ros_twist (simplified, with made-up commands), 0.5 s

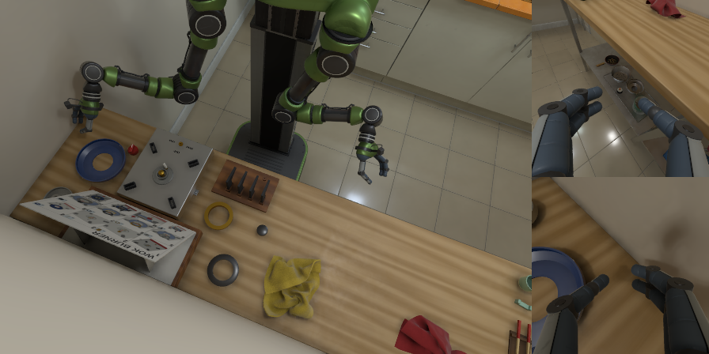R 446 -654 65, 43 -48 -76, -65 -75 10, 30, tips 0 -24 146, 12 23 147, -12 23 146. L 240 516 42, 53 63 -57, 76 -65 0, 50, tips 0 34 145, 12 -33 147, -12 -33 147. Base. Camera 869 221 1190, -38 -9 -92, -33 94 4

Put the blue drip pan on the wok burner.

right_twist: {linear: {x: 0.052, y: 0.088, z: 0.001}, angular: {x: 0.01, y: 0.00, z: 0.09}}
right_gripper: {position: 0.028}
right_thumb: {thumb_x: 0.000, thumb_y: 0.003, thumb_z: -0.001}
right_index: {index_x: 0.000, index_y: -0.002, index_z: -0.001}
right_middle: {middle_x: 0.000, middle_y: -0.003, middle_z: 0.001}
left_twist: {linear: {x: 0.000, y: 0.000, z: 0.000}, angular: {x: 0.00, y: 0.00, z: 0.00}}
left_gripper: {position: 0.050}
left_thumb: {thumb_x: 0.000, thumb_y: 0.000, thumb_z: 0.000}
left_index: {index_x: 0.000, index_y: 0.000, index_z: 0.000}
left_middle: {middle_x: 0.000, middle_y: 0.000, middle_z: 0.000}
cmd_vel: {linear: {x: 0.000, y: 0.000}, angular: {z: 0.000}}
